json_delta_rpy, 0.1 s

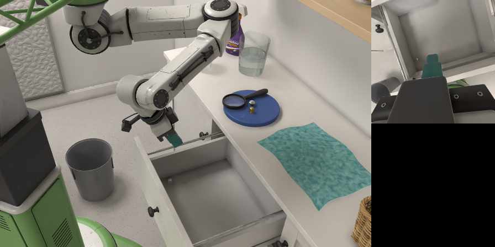R 225 -306 308, 28 -37 -89, -80 -60 0, 0. Camera -497 -618 1038, 71 28 -64, 37 -93 0

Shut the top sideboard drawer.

{"arm": {"position": {"x": -19.0, "y": 9.3, "z": -10.3}, "rotation": {"roll": -0.2, "pitch": 0.1, "yaw": -0.9}}}
